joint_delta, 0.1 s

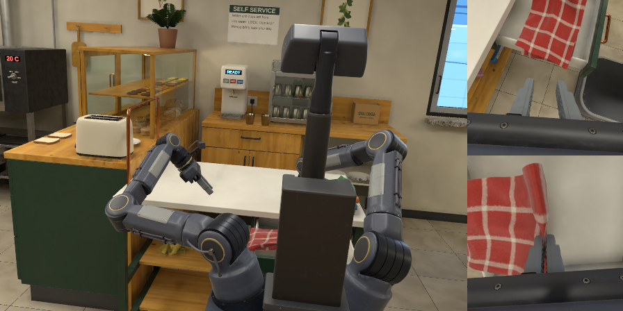R joints -10 49 22 82 -41 63 47, 529 -25 825, 8 1 -100, 1 -100 -1, 3. L joints 69 73 113 83 -58 96 -52, 481 320 929, 16 -65 -74, -97 -24 0, 30. Torso joints 401. Base. Camera -913 80 1452, 96 11 -27, 13 -99 6

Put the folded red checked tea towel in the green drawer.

R516494493513497493487501 B500500500
